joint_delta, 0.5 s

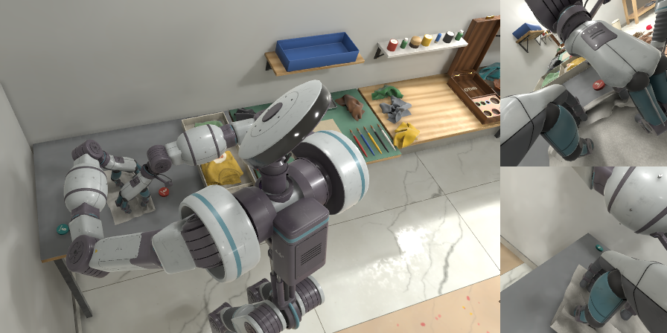R joints 75 18 -90 91 65 -43 -9, 564 212 23, 0 3 -100, 13 99 3, 40, tips 21 27 153, 30 88 155, 6 88 154. L joints 55 33 -42 75 86 -81 -79, 686 183 22, -1 -3 -100, 16 99 -3, 39, tips 21 -28 153, 30 -88 155, 6 -88 154. Torso joints 523. Base. Camera -381 511 1531, 45 -42 -78, -58 -81 10

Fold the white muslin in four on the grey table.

R501507499503510497488483t500507500i500488500m500490500 L494495508496514503490484t500493500i500510500m500510500 B500500500
